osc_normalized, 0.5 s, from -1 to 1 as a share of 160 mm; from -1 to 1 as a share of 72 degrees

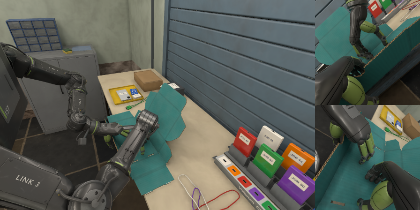R 481 -65 21, -2 -14 -99, 15 98 -14, 50, tips 15 13 124, 21 78 125, 5 79 125, -12 81 122, -28 83 110. L 407 12 3, 33 -5 -94, -93 16 -34, 65, tips 15 -7 125, 21 -87 125, 4 -88 125, -12 -87 122, -27 -89 109. Base. Camera 319 -568 592, 36 76 -55, 91 -42 2

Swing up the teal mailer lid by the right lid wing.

[0.002, -0.002, -0.016, 0.000, 0.000, 0.000, -0.13, 0.000, 0.000, 0.000, -0.006, 0.023, 0.002, -0.008, 0.013, 0.003, 0.000, 0.000, 0.000, 0.000, 0.000, 0.000, -0.001, 0.000, 0.014, 0.000, 0.000, 0.000, -0.05, 0.000, 0.000, 0.000, 0.000, 0.000, 0.000, 0.000, 0.000, 0.000, 0.000, 0.000, 0.000, 0.000, 0.000, 0.000, 0.000, 0.000, 0.000]
